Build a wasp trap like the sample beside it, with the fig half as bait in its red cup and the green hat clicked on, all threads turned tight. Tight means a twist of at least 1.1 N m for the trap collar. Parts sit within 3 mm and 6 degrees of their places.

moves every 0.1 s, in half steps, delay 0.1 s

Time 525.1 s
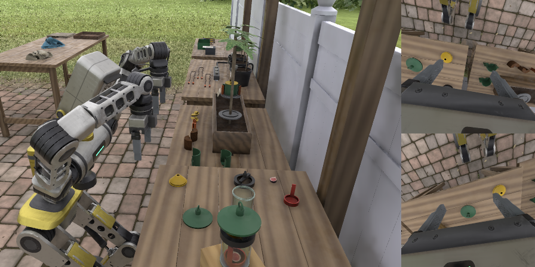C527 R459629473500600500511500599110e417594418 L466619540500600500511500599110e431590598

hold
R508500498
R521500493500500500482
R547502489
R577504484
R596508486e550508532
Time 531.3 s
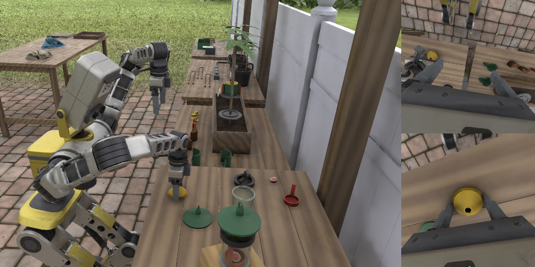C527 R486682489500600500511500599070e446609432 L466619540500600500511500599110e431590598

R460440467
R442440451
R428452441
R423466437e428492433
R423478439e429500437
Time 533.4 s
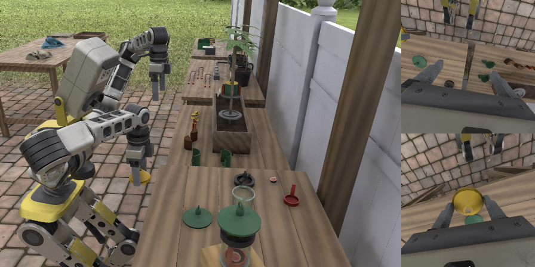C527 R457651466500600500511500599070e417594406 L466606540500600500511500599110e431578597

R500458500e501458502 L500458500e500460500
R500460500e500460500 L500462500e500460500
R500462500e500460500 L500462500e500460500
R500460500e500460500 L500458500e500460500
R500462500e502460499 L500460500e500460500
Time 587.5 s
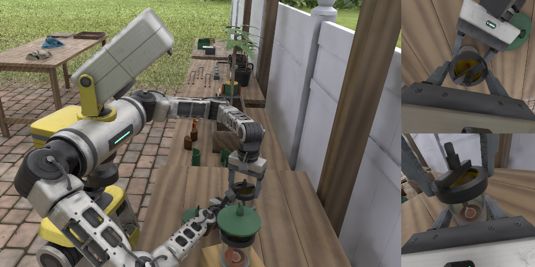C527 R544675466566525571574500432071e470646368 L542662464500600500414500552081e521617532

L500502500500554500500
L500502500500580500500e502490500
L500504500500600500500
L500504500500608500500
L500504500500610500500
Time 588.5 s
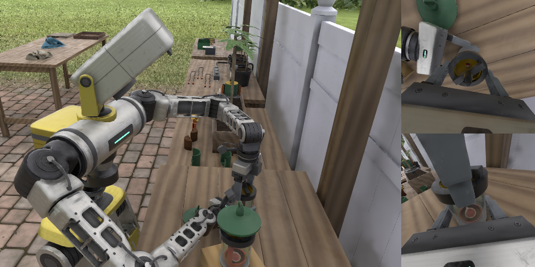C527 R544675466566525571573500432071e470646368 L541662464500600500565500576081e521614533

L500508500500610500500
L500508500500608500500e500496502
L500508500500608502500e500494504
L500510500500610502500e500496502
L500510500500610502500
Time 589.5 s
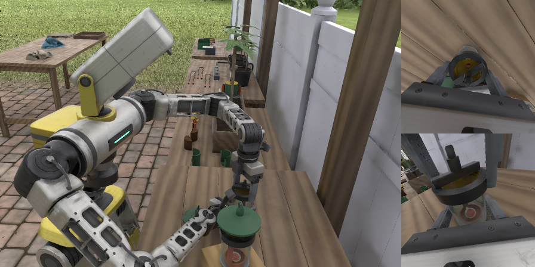C527 R544675466566525571573500432071e470646368 L542662464500600500535500406081e522612533

L500512500500564500500
L500512500502550502500
L500512500502540500500
L500512500500530500500
L500512500500524500500
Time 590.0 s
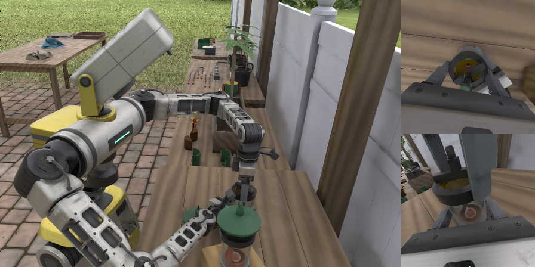C527 R544675466566525571573500432071e470646368 L542662464500600500482500402081e522611533

L500512500502524500500
L500512500502526500500
L500512502502528500500
L498512502502530500500
L498512502502524502500
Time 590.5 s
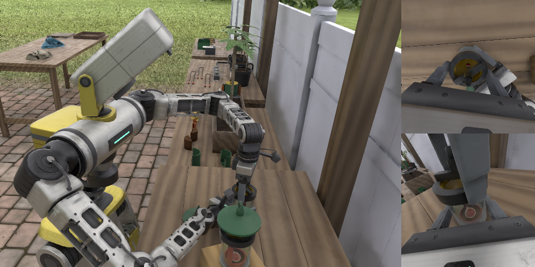C527 R544675466568525569571500430071e470647368 L542662464500600500464500407081e522611533

L498512502502518502500
L498512502502518500500
L498512502502520500500
R502500500500500500500 L502500500500500500500
hold
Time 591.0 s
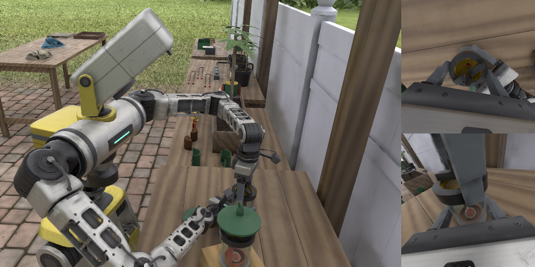C527 R544675466569525568570500428070e469647368 L542662464500600500457500409081e522611533

hold
hold
hold
R500500498500500500535 L500500500500498500519
hold
R500502500
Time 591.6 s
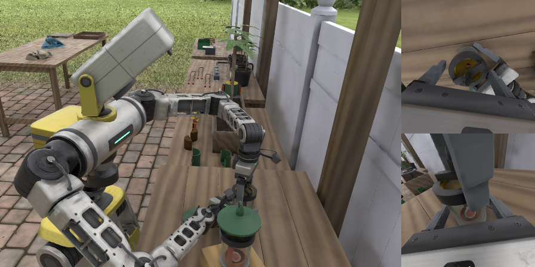C527 R544675466568525568571500429102e470647368 L542662464500600500459500409100e522611533

hold
hold
R494498495
R489496489
R478492476 L500496500
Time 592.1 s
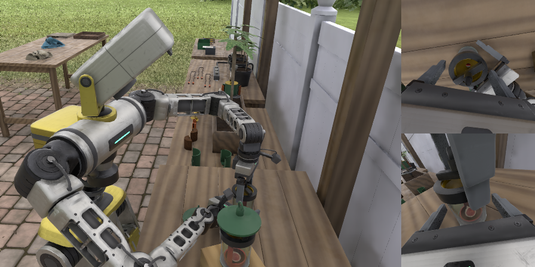C527 R543675466568525568571500429105e469647368 L542662464500600500459500409100e522611533

R465488465 L500488500
R452478452497502506500 L500474498
R445470443493502513500 L498460498500502500500
R439454438488502523500 L496444500500506500500
R438438434481504532500 L490432499500514500460
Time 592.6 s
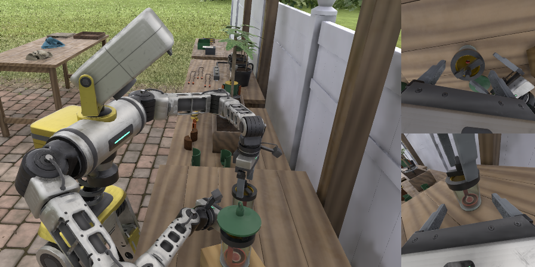C527 R531669453567533566570502428105e465640354 L542655464500600500458500409100e522609533

R441428437479504536500 L474432496500524500460
R447424443479504536500 L457442492500532500460
R452424450477506536500e489328487 L445458491500534500486
R460426454479506532500e474340502 L437482488500534500500e503486494
R464428457481506530500e459350510 L433500488502534500500
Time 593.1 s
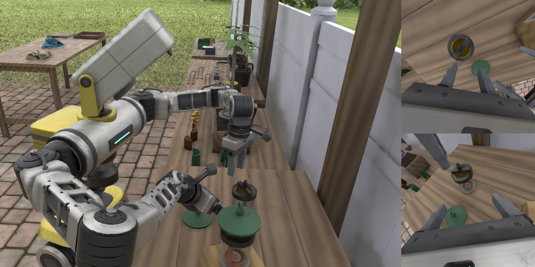C527 R516649437554564554564510424105e467596342 L531640462500600499436500423046e523603532

R468424457481508528500e451386508 L433516488502536500500
R468424459479508528500e456442494 L435532488500536502500
R466424457479508530500e465472489 L437544488500536502500
R459430444477508534500 L443564489500540500500
R450442433475510536500 L445582489500546500500
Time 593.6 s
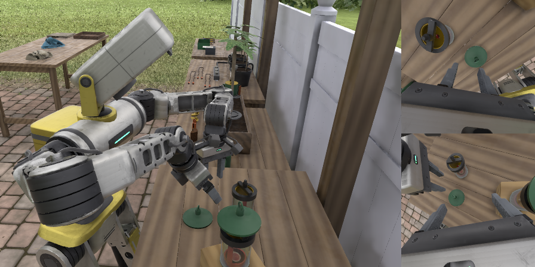C527 R507628424537586536555511417105e455571341 L513648459500600500413500450046e524605529

R450486433473512536500 L457586492500544502500
R459536440471512536500e503490508 L472580496500538502500
R472576455471512534500e530498521 L486560497498528500500
R482594472473510530500e552508529 L494538497498518500500
R489578485480508522500e548510528 L498518500500508500500
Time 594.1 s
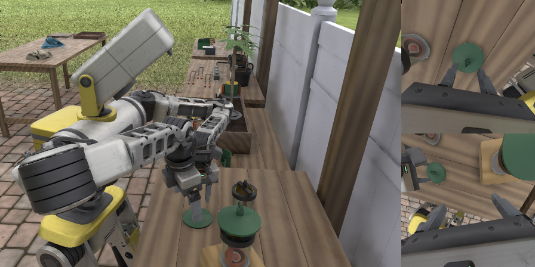C527 R496635409509599509542504410105e453567342 L504668457500600500401500483046e524616526

R495550491487506513500
R498522496493502505500
R500506500
R500500500500500500500
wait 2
L502506500
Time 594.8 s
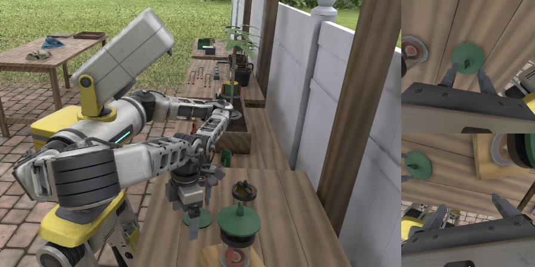C527 R495645407500600500539500408105e460569347 L504669457500600500401500485046e524617526

L502512502
L502524502
L502534502
L500534500
L500526500
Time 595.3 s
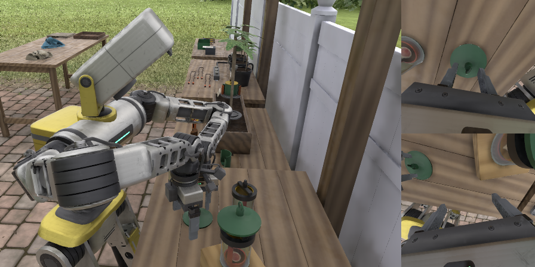C527 R495645407500600500539500408105e460569347 L505675457500600500401500485046e523620527

L498518500
L500510500
hold
hold
L500500500500500500460
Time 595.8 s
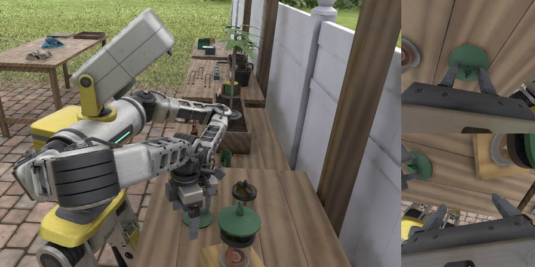C527 R495645407500600500539500408105e460569347 L505679457500600500401500485046e522622527

L500500500500500500460
L500500500500500500472
hold
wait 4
L500490500
L502478500500496500500
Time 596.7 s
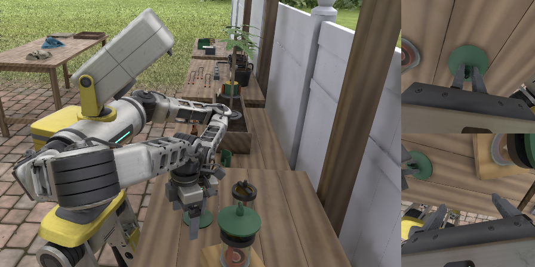C527 R495645407500600500539500408105e460569347 L505679457500600500401500485017e522622527

L508452501500488500500
L514426503500482500500
L524404504500474500500
L537390507500466500500
L553390511502462500500
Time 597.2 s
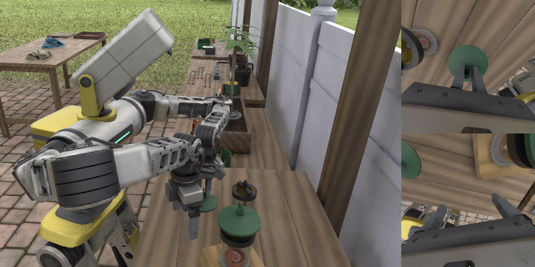C527 R495645407500600500539500408105e460569347 L508663458500600499404500471017e523614528

L565400512502462500500
Re500498500 L581418513500462500500e497456512
L593442516500462500500e495458512
L595478516500464500500e493468511
L587508516500470498500e495486510
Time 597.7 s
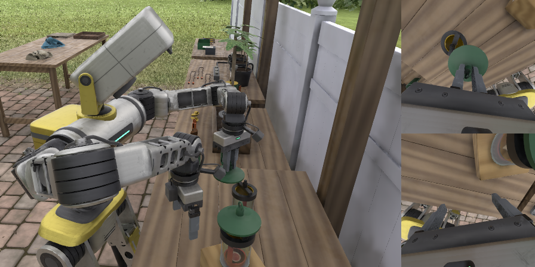C527 R495644407501600500539500408105e461569347 L530637462499600500423499436017e523601531

L561520511500478498500e500508500
L534520507500486498500e500508502
L514516503
L504506500
L500502498500500500500
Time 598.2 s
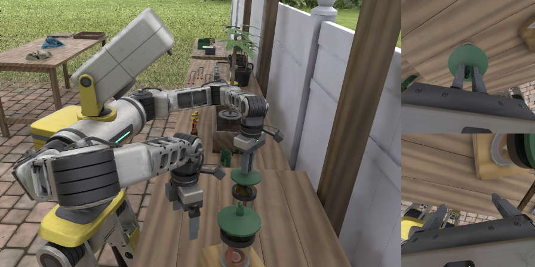C527 R495645407500600500539500408105e460569347 L542641464500600500434500425017e523600532

hold
L500500500
hold
L500502500
L498508500
L498514500
L498518500
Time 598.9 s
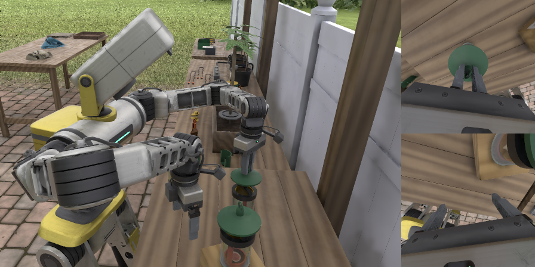C527 R495645407500600500539500408105e460569347 L542642464500600500434500425017e523601532

L498520500
L500520500
L500518498
L500514498
L500512500
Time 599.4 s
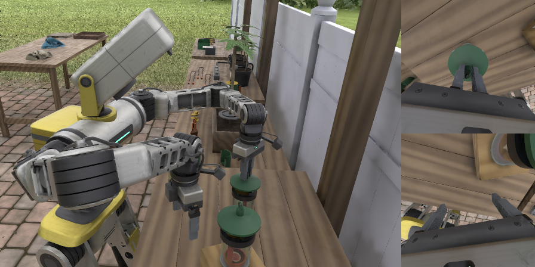C527 R495645407500600500539500408105e460569347 L542647464500600500434500425017e522603533

L500514500
L500514500
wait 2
L500510500
L500504500
L498500500
L498494500
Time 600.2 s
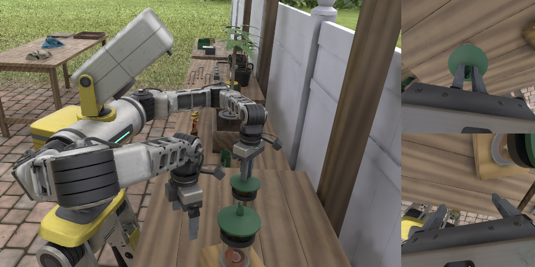C527 R494645407500600500539500408105e460569347 L542647464500600500434500425017e522603533

L500492500
L500492498
L500494498
hold
hold
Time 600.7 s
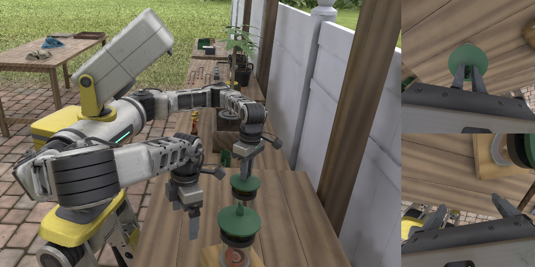C527 R495645407500600500539500408105e460569347 L542646464500600500434500425017e523603532

hold
L500502500
L500508500500500500533
hold
hold
hold
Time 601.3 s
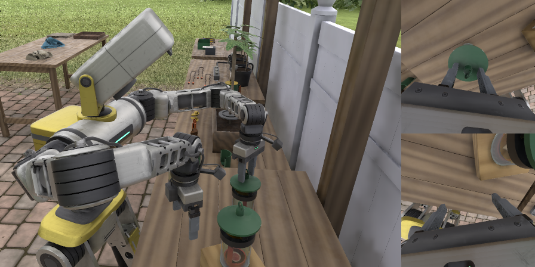C527 R495644407500600500539500408105e460569347 L542647464500600500434500425050e522603533

hold
L500494500
L500484500
L498470500
L496456502
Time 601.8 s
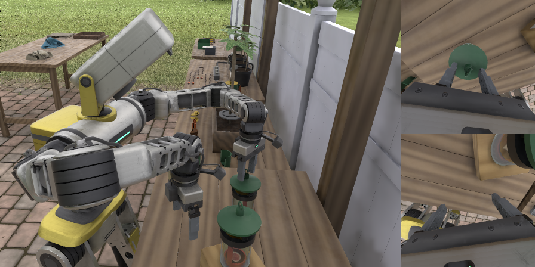C527 R495645407500600500539500408105e460569347 L542645464500600500434500425050e523603532

L490446505
L481442508
L467448515e491468513
L454456520e484460525
L448468523e482468526
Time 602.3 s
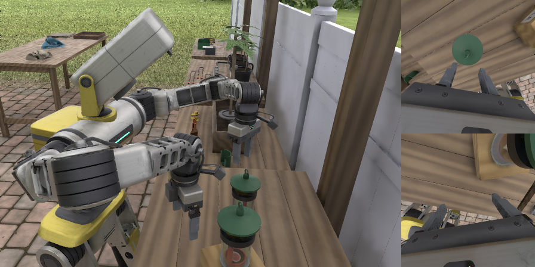C527 R495645407500600500539500408105e460569347 L536630466500600500434500425050e522596534

L450480522
L465490515
L479494510
L490498505
hold
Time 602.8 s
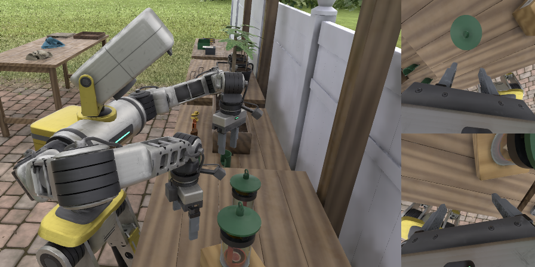C527 R495645407500600500539500408105e460569347 L526626471500600500434500425050e518592539

hold
hold
hold
hold
hold
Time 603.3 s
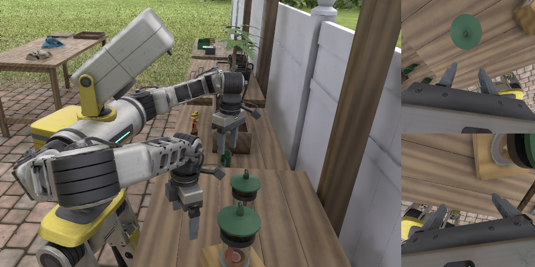C527 R495645407500600500539500408105e460569347 L526626471500600500434500425050e518592540

hold
hold
